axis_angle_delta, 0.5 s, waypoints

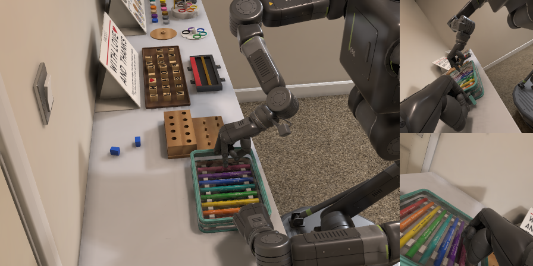R 437 113 55, 24 11 -96, 97 3 24, 0, tips 21 44 80, 17 48 125, 6 44 75, -10 40 67, -22 39 60. L 391 320 24, -4 -43 -90, -15 90 -42, 0, tips 21 -44 80, 17 -47 124, 6 -44 74, -10 -40 66, -22 -39 60. Base. Camera 573 1014 851, -6 -79 -61, -100 8 -1

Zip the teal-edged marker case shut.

right position: 0.0 -0.2 -1.0; rotation: -0.53 0.84 -0.11 0.9; thumb: 0.0 0.1 0.0; index: -0.1 0.5 0.2; middle: 0.0 0.0 0.0; ring: 0.0 0.0 0.1; little: 0.0 0.0 0.1
left position: -4.7 -1.5 0.3; rotation: 0.22 -0.12 -0.97 2.7; thumb: 0.0 0.0 0.0; index: -0.1 -0.3 0.1; middle: 0.0 0.0 0.0; ring: 0.0 0.0 0.0; little: 0.0 0.1 0.1
base: 0.0 0.0 0.0
